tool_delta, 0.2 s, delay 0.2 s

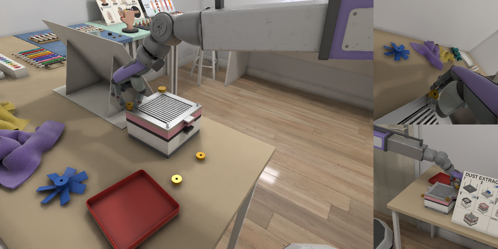R -147 338 560, 1 100 1, -100 1 2, 16, tips 16 31 121, 24 62 122, 6 64 122, -8 29 65, -17 31 57. Base. Camera 1216, 3 58 81, 100 -5 0

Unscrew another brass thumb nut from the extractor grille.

R498501499498501446485t499518493i498490497m500491496r500500499l500500501 B500500500
